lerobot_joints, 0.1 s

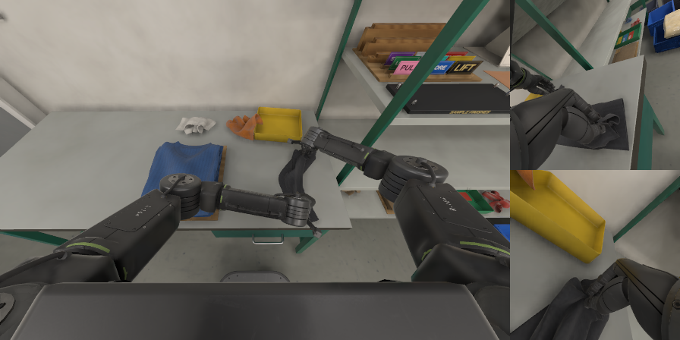R joints 64 31 -88 64 36 -55 75, 657 -230 171, 0 0 -100, 93 -36 0, 1, tips 12 27 105, 18 39 105, 2 41 107, -10 38 102, -23 40 92. L joints 55 0 -99 95 20 -67 66, 362 -179 171, 0 0 -100, -75 66 0, 0, tips 14 -32 104, 18 -43 106, 3 -37 105, -11 -38 102, -23 -40 92. Torso joints 750. Base. Head 0 54. Camera 127 -1 772, 58 0 -82, 0 -100 0
{"right_j1.pos": 64.2, "right_j2.pos": 30.8, "right_j3.pos": -87.6, "right_j4.pos": 64.3, "right_j5.pos": 36.1, "right_j6.pos": -54.7, "right_j7.pos": 74.9, "right_grip.pos": 1, "right_thumb_x.pos": 12.0, "right_thumb_y.pos": 26.9, "right_thumb_z.pos": 105.2, "right_index_x.pos": 17.9, "right_index_y.pos": 39.5, "right_index_z.pos": 104.6, "right_middle_x.pos": 2.2, "right_middle_y.pos": 40.7, "right_middle_z.pos": 106.5, "right_ring_x.pos": -10.3, "right_ring_y.pos": 38.1, "right_ring_z.pos": 101.7, "right_little_x.pos": -22.8, "right_little_y.pos": 39.8, "right_little_z.pos": 92.2, "left_j1.pos": 54.6, "left_j2.pos": 0.4, "left_j3.pos": -99.2, "left_j4.pos": 94.9, "left_j5.pos": 20.3, "left_j6.pos": -67.2, "left_j7.pos": 66.3, "left_grip.pos": 0, "left_thumb_x.pos": 14.3, "left_thumb_y.pos": -32.2, "left_thumb_z.pos": 103.8, "left_index_x.pos": 18.1, "left_index_y.pos": -42.7, "left_index_z.pos": 105.7, "left_middle_x.pos": 3.2, "left_middle_y.pos": -37.0, "left_middle_z.pos": 105.3, "left_ring_x.pos": -10.5, "left_ring_y.pos": -38.1, "left_ring_z.pos": 102.5, "left_little_x.pos": -23.3, "left_little_y.pos": -39.6, "left_little_z.pos": 92.1, "t1.pos": 750.3, "forward.pos": 0.0, "left.pos": 0.0, "turn_left.pos": 0.0, "pan.pos": -0.1, "tilt.pos": 54.5}

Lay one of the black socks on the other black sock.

{"right_j1.pos": 63.4, "right_j2.pos": 32.8, "right_j3.pos": -88.3, "right_j4.pos": 65.5, "right_j5.pos": 35.7, "right_j6.pos": -53.3, "right_j7.pos": 75.6, "right_grip.pos": 0, "right_thumb_x.pos": 16.8, "right_thumb_y.pos": 63.8, "right_thumb_z.pos": 86.6, "right_index_x.pos": 14.7, "right_index_y.pos": 20.3, "right_index_z.pos": 94.6, "right_middle_x.pos": 4.6, "right_middle_y.pos": 28.9, "right_middle_z.pos": 100.0, "right_ring_x.pos": -10.3, "right_ring_y.pos": 38.5, "right_ring_z.pos": 102.1, "right_little_x.pos": -23.2, "right_little_y.pos": 40.2, "right_little_z.pos": 92.2, "left_j1.pos": 53.8, "left_j2.pos": -2.0, "left_j3.pos": -99.2, "left_j4.pos": 90.7, "left_j5.pos": 20.2, "left_j6.pos": -65.7, "left_j7.pos": 65.6, "left_grip.pos": 1, "left_thumb_x.pos": 17.4, "left_thumb_y.pos": -62.9, "left_thumb_z.pos": 86.8, "left_index_x.pos": 15.2, "left_index_y.pos": -21.1, "left_index_z.pos": 94.5, "left_middle_x.pos": 4.8, "left_middle_y.pos": -28.2, "left_middle_z.pos": 99.9, "left_ring_x.pos": -10.4, "left_ring_y.pos": -38.8, "left_ring_z.pos": 102.5, "left_little_x.pos": -23.2, "left_little_y.pos": -40.1, "left_little_z.pos": 92.0, "t1.pos": 750.6, "forward.pos": 0.0, "left.pos": 0.3, "turn_left.pos": 0.0, "pan.pos": 0.0, "tilt.pos": 54.5}
